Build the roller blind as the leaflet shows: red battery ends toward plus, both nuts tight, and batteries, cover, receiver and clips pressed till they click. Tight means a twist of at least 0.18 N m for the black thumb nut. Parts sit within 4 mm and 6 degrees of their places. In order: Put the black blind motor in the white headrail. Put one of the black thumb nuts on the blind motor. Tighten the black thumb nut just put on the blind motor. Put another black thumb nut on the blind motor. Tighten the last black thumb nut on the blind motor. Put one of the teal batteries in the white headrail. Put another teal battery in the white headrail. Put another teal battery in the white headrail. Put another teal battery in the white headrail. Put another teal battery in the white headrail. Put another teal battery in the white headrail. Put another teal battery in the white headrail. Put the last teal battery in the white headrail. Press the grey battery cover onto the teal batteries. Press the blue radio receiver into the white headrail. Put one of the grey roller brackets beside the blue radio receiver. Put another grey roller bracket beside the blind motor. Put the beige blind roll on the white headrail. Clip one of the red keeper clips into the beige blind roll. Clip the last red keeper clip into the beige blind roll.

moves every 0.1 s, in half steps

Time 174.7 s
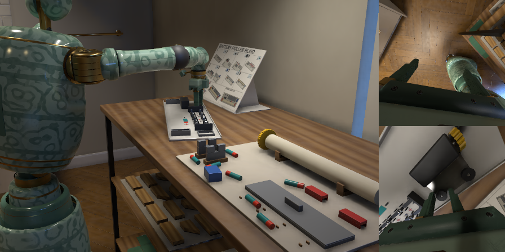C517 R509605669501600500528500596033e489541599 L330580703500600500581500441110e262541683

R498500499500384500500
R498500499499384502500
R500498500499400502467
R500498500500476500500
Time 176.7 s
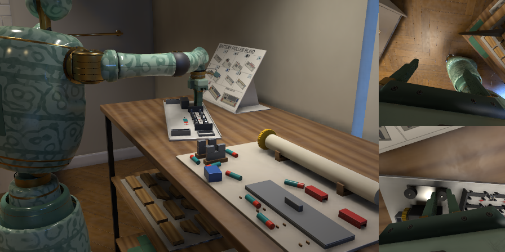C517 R508605669500600500540500409023e489547598 L330580703500600500581500441110e262541683

R500498500500616500500
R500498500500618500500
R500498500500618500500e497518501
R500498500500616500500
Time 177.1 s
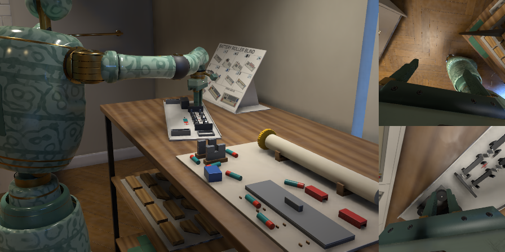C517 R508605669500600500449500414023e489549598 L330580703500600500581500441110e262541683

R500498500500616500500
R500498500500616500500
R500498500500618500500
R500498500500616500500
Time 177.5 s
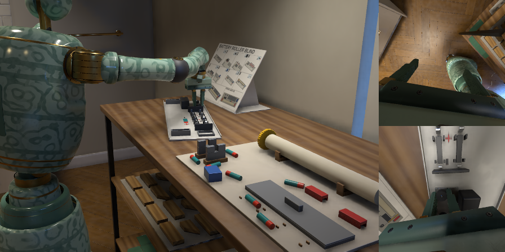C517 R509605669500600500404500471023e488552599 L330580703500600500581500441110e262541683

R500498500500616500500
R500498500500616500500
R500498500500608500500
R500498500500570500500
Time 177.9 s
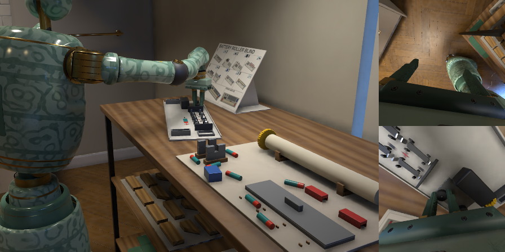C517 R509605669500600500417500556023e488555599 L330580703500600500581500441110e262541683

hold
R500498500500504500500
hold
R500498500500492500510
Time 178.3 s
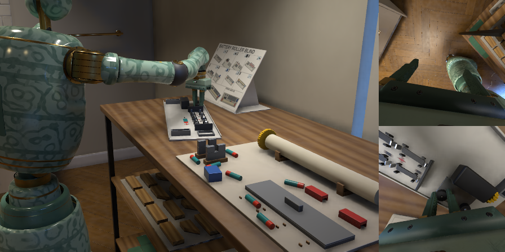C517 R509605669500600500420500560024e488555599 L330580703500600500581500441110e262541683

R500498500500452500500
R498498499500408500500
R498498499500384500500
R498498499500380500500
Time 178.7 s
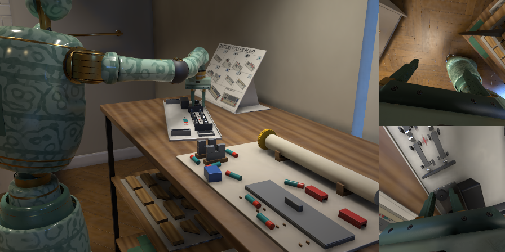C517 R509605669500600500400500499033e488553599 L330580703500600500581500441110e262541683

R500498500500380500500
R499500497500380500500
R499498497500380500500
R498498499500380500500
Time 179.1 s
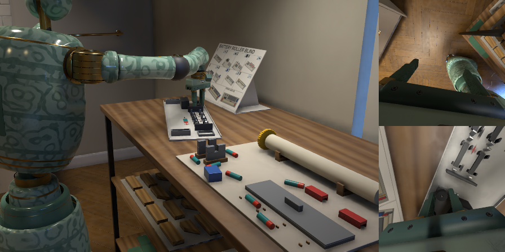C517 R509605669500600500428500430033e489550598 L330580703500600500581500441110e262541683

R498498499500382500500
R499500497500382500500
R499500497500380500500
R501498498500380500500
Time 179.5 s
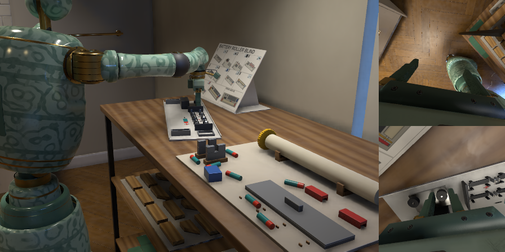C517 R508605669500600500517500402033e489547598 L330580703500600500581500441110e262541683

R501498498500380500500e501496498
R501498498500382500500
R501500498500382500500
R500498500500380500500
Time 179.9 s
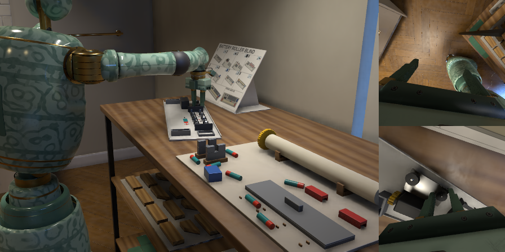C517 R509605668500600500586500449033e489546598 L330580703500600500581500441110e262541683

R500498500500380500500
R500498500500380500500
R501498498500380500500
R499498497499396502486
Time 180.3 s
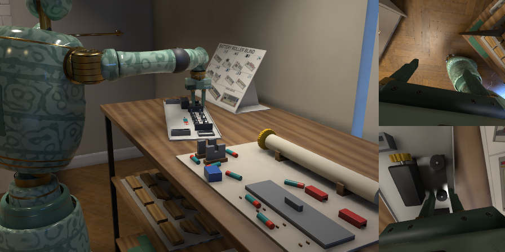C517 R509605668501600500595499532028e489543598 L330580703500600500581500441110e262541683

R499498497500478500500
R498498499502566501500
R498498499502612501500
R498498499500622500494
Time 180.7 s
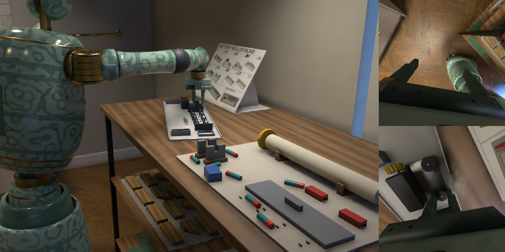C517 R509605668500600501599500488024e489544598 L330580703500600500581500441110e262541683

R498498499500622500500
R500498500500622500500
R500498500500620500500
R500498500500620500500
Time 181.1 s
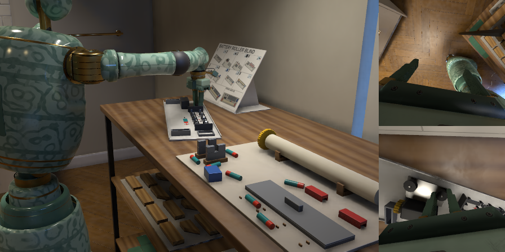C517 R508605668500600500563500423024e489546598 L330580703500600500581500441110e262541683

R500498500500622500500
R500498500500622500500e497518501
R500498500500622500500
R500498500500622500500
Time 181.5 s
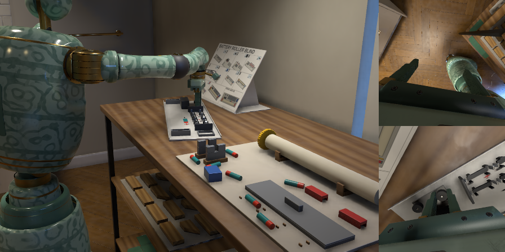C517 R509605669500600500470500405024e489549598 L330580703500600500581500441110e262541683

R500498500500620500500
R499498502500620500500
R499498502500622500500
R500498500500624500500
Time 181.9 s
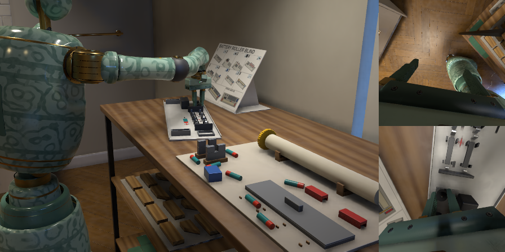C517 R509605669500600500408500461025e488551599 L330580703500600500581500441110e262541683

R500498500501624498500
R500498500500614500500
R500500500500574500500
R500500500500530500500
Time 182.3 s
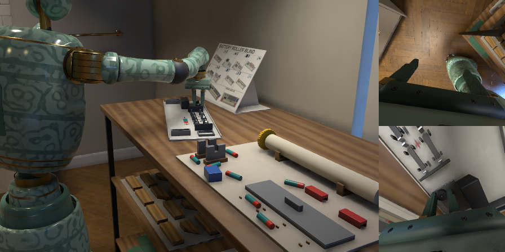C517 R509605669500600500403500525024e488554599 L330580703500600500581500441110e262541683

hold
hold
R501500498500522500500
R501500498500540500500
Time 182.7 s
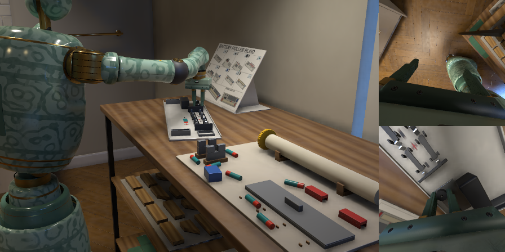C517 R509605669500600500406500535024e488554599 L330580703500600500581500441110e262541683

R500500500500532500500
hold
R499500497500504500500
hold
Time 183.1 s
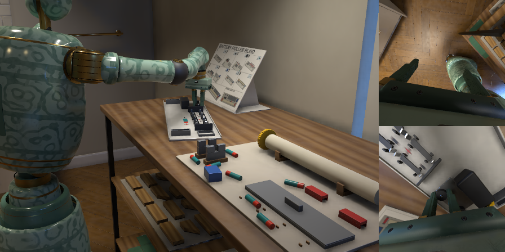C517 R509605669500600500410500543024e488554599 L330580703500600500581500441110e262541683

hold
R499500497500524500500
R499500497500544500500
R500500500500536500500
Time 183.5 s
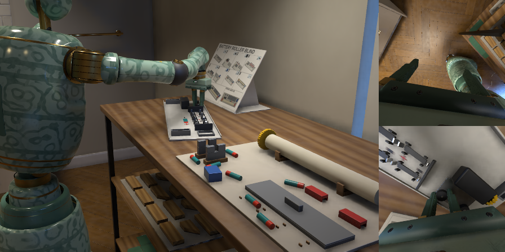C517 R509605669500600500419500559025e488555599 L330580703500600500581500441110e262541683

R500500500500516500504
hold
hold
hold
hold
